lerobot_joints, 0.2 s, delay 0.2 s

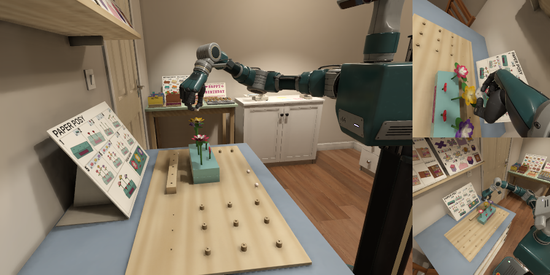R joints 86 44 -64 91 93 -76 -22, 592 -107 236, 12 -6 -99, 41 91 0, 7, tips 17 30 106, 18 61 108, 7 43 71, -10 41 62, -21 39 57. Torso joints 616. Base. Camera 490 691 404, 7 -94 -32, -100 -7 -3
{"j1.pos": 86.1, "j2.pos": 44.4, "j3.pos": -64.0, "j4.pos": 91.3, "j5.pos": 93.4, "j6.pos": -76.3, "j7.pos": -22.0, "grip.pos": 7, "thumb_x.pos": 17.2, "thumb_y.pos": 30.0, "thumb_z.pos": 106.0, "index_x.pos": 17.9, "index_y.pos": 61.0, "index_z.pos": 108.1, "middle_x.pos": 6.7, "middle_y.pos": 43.3, "middle_z.pos": 70.8, "ring_x.pos": -10.0, "ring_y.pos": 40.6, "ring_z.pos": 62.4, "little_x.pos": -21.4, "little_y.pos": 39.4, "little_z.pos": 56.6, "t1.pos": 616.1, "forward.pos": 0.0, "left.pos": 0.0, "turn_left.pos": 0.0}

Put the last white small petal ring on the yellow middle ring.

{"j1.pos": 82.5, "j2.pos": 46.9, "j3.pos": -64.4, "j4.pos": 96.7, "j5.pos": 87.8, "j6.pos": -69.6, "j7.pos": -19.1, "grip.pos": 6, "thumb_x.pos": 17.1, "thumb_y.pos": 30.8, "thumb_z.pos": 105.4, "index_x.pos": 17.9, "index_y.pos": 58.8, "index_z.pos": 107.2, "middle_x.pos": 6.6, "middle_y.pos": 43.3, "middle_z.pos": 70.7, "ring_x.pos": -10.1, "ring_y.pos": 41.1, "ring_z.pos": 62.8, "little_x.pos": -20.5, "little_y.pos": 39.4, "little_z.pos": 57.2, "t1.pos": 616.2, "forward.pos": 0.0, "left.pos": 0.0, "turn_left.pos": 0.0}
